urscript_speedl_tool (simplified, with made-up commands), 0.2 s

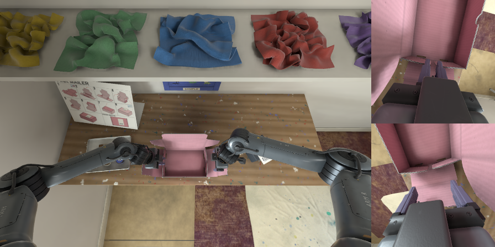R 160 827 114, -5 100 0, 3 0 100, 86. L -128 859 115, 35 94 0, 0 0 -100, 18. Base. Camera 937, 0 93 36, 100 0 0

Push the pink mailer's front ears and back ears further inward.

right: speedl(in_tool([0.030, 0.003, 0.148, -0.01, -0.02, -0.04]), a=5)
right: rq_move(22)
left: speedl(in_tool([0.000, 0.000, 0.000, 0.00, 0.00, 0.00]), a=5)
left: rq_move(204)
set_base([0.000, 0.000, 0.00])
